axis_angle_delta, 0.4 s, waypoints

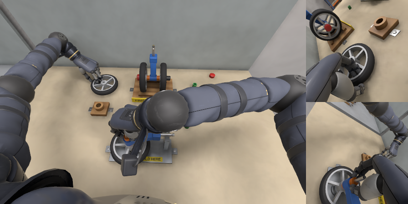R 269 128 137, 1 2 -100, 24 97 2, 14, tips 15 33 124, 23 62 125, 7 61 126, -10 42 58, -21 41 52. L 566 434 23, 1 0 -100, 7 100 0, 22, tips 15 -29 123, 24 -66 125, 6 -66 125, -10 -40 65, -22 -39 59. Base. Camera 123 16 527, 59 13 -80, 21 -98 0

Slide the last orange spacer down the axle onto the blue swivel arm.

right position: 0.0 0.0 0.0; gripper: 1.9; thumb: 0.0 -0.3 0.0; index: 0.0 0.3 0.0; middle: 0.0 0.3 0.0; ring: 0.0 0.0 0.1; little: 0.0 0.0 0.0
left position: 0.0 0.0 0.0; gripper: 1.1; thumb: 0.0 -0.5 0.1; index: 0.0 0.7 0.0; middle: 0.0 0.8 0.0; ring: 0.0 0.0 0.1; little: 0.0 0.0 0.1
base: 0.0 0.0 0.0
